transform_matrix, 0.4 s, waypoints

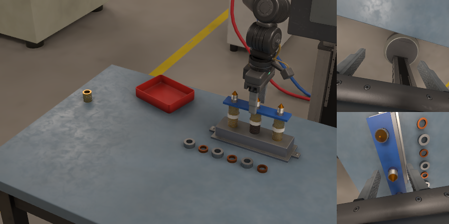R 546 -128 988, 0 0 -100, 100 -4 0, 55. L 347 215 1117, 0 0 -100, 0 -100 0, 110. Base. Camera 1846 272 1851, -74 -39 -55, -46 89 -1
right matrix: 0.045 0.999 0.002 0.546 0.999 -0.045 -0.004 -0.128 -0.004 0.002 -1.000 0.988; gripper: 0.055
left matrix: 1.000 0.001 -0.001 0.347 0.001 -1.000 0.001 0.215 -0.001 -0.001 -1.000 1.117; gripper: 0.110
base: 0.000 0.000 0.000

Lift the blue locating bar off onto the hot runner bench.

right matrix: 0.045 0.999 0.004 0.547 0.999 -0.045 -0.003 -0.128 -0.003 0.004 -1.000 0.982; gripper: 0.030
left matrix: 1.000 0.001 0.000 0.346 0.001 -1.000 0.000 0.215 0.000 0.000 -1.000 1.117
